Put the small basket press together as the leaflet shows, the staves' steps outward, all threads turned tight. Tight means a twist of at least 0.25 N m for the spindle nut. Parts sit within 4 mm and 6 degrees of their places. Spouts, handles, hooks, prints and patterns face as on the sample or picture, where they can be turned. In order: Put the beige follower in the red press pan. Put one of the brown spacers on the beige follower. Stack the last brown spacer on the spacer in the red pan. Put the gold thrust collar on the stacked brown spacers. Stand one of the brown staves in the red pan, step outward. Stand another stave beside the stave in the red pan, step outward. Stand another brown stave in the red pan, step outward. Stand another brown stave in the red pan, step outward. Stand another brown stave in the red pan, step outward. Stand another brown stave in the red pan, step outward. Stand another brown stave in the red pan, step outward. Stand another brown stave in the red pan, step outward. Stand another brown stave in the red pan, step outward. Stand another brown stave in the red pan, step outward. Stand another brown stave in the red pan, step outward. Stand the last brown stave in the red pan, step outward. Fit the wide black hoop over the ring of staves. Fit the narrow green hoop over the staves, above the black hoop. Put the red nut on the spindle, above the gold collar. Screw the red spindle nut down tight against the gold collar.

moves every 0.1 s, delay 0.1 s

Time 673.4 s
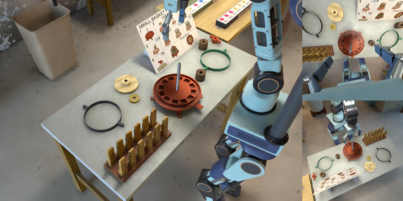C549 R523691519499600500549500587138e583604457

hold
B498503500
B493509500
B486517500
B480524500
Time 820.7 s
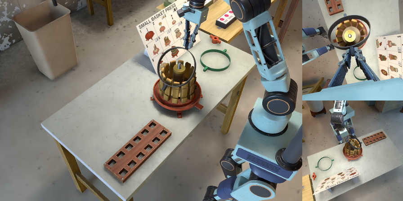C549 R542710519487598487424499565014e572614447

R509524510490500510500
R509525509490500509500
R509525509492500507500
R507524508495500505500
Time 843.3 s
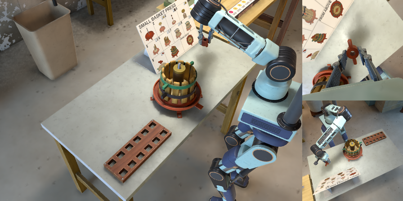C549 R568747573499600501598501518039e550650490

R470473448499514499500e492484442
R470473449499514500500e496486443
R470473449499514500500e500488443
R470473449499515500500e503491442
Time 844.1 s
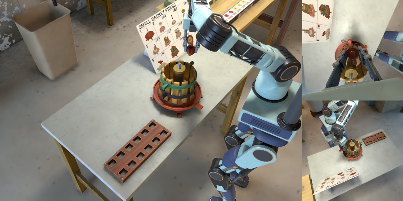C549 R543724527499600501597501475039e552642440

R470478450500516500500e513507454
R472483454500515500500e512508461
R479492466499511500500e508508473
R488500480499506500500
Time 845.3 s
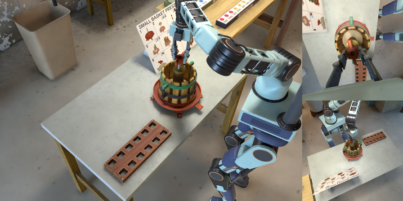C549 R531720506500600500589500454039e558647422

R500510500
R500509500
R500508500500504500500
R500504501500524501500e493513499
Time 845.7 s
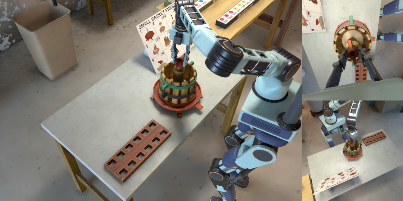C549 R531724506500600500588500452039e557648422

R500501500500544501500e491520497
R500501500500554500500
R500502500501553500540e492521497
R500502500501534500540
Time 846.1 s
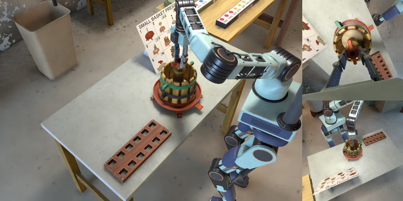C549 R531725506499600500534500406043e553657420

R500501500500511500540
R500499500500501500540
R500500500500500500534
R500500500
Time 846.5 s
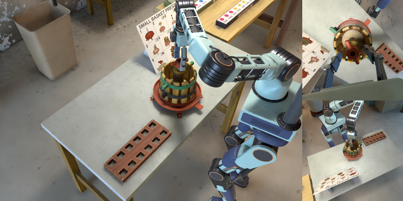C549 R531725506499600500524501403095e553658420

hold
hold
R502500499
R514501492
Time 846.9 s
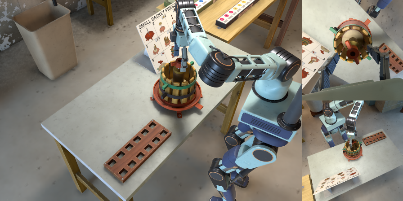C549 R531725506499600500524501403100e553658420

R527501485500499500500e511499482
R532500477500498500500e516500475
R529501471500497499500e520501470
R517501465500495499500e524503467
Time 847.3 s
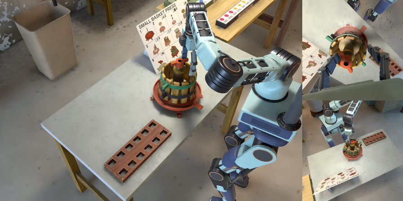C549 R543725497499600501527501404101e560657410

R504501462500493499500e525505468
R487501467500492499500e519506477
R474501477499492499500e509505488
R466501493499492500500e496501504
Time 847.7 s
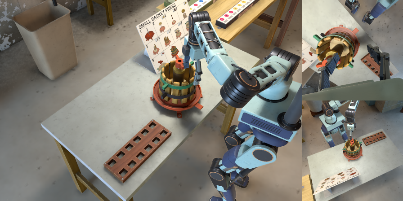C549 R540726483499600501537501407100e568660399

R465500509499492500500e485498516
R473500525499491500500e478495526
R485501536500491501500e477493532
R502501540500492501500e480491532
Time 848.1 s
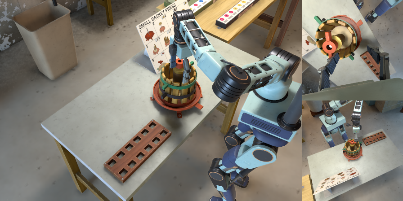C549 R528726492500600500549500413100e560659409

R517500538500492501500e485490528
R531500529500492501500
R540501515500492500500
R542500498501492500500
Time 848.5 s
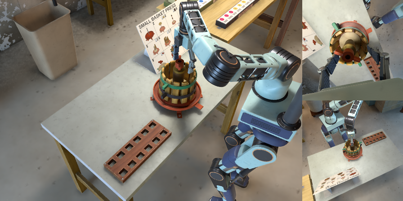C549 R540726505499600499560500420100e556653418

R537500483501492500500e517495478
R524501470501492499500
R509501464500492499500
R492501465500492499500
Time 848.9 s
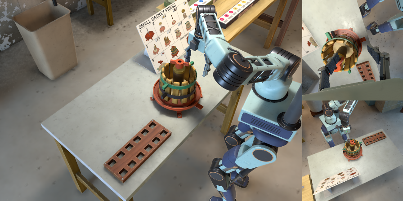C549 R550727494498600500569502428101e565652407

R478501473500492499500
R467501488500492499500e500507496
R464501503499492500500e487504511
R469500521499492500500e478498525
